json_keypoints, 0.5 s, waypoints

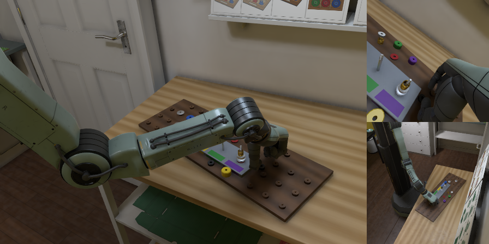R 668 -164 838, 0 0 -100, 98 22 0, 14, tips 23 33 129, 23 79 130, 8 52 90, -13 49 79. Base. Camera 142 -632 1473, 43 70 -57, 80 -58 -12
{"arm": {"points": [668.3, -163.4, 958.0, 651.7, -167.2, 838.1, 684.6, -159.9, 838.0], "thumb": [22.6, 33.1, 128.5], "index": [23.3, 79.4, 130.2], "middle": [8.1, 52.5, 89.5], "ring": [-13.4, 48.5, 79.3]}, "base": [0.0, 0.0, 0.000]}

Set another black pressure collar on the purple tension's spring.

{"arm": {"points": [665.1, -162.5, 955.3, 648.4, -165.1, 835.3, 682.1, -161.8, 835.4], "thumb": [22.8, 33.4, 128.6], "index": [23.2, 79.5, 130.2], "middle": [8.1, 52.6, 89.4], "ring": [-13.4, 48.7, 78.7]}, "base": [-0.1, 0.0, 0.000]}
